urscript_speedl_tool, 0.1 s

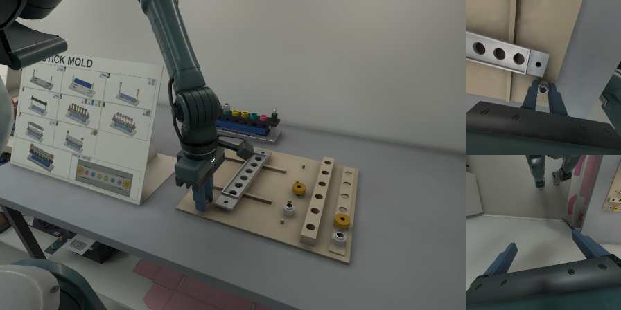R 61 -68 -117, 0 100 0, 8 0 100, 110. L -61 398 445, 0 100 0, -40 0 -92, 21. Base. Camera 425, 0 54 84, 100 0 0

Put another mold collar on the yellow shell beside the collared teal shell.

speedl(in_tool([0.000, 0.000, 0.000, 0.00, 0.00, 0.00]), a=5) # right
rq_move(0) # right
speedl(in_tool([0.000, 0.000, -0.020, 0.00, 0.00, 0.00]), a=5) # left
rq_move(233) # left
set_base([0.000, 0.000, 0.00])
